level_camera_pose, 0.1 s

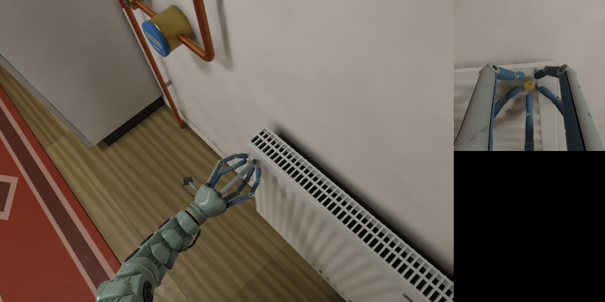R -37 839 396, 69 12 71, 66 -49 -56, 41, tips 0 -26 191, 25 -8 192, 16 22 192, -16 22 192, -25 -8 192. Camera 1554, -11 88 47, 99 12 0
R491710349569512571566451444041t500500500i500500500m500500500r500500500l500500500

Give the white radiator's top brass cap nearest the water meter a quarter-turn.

R491710350569512571566451444033t500505500i495502500m497496500r503496500l505502500
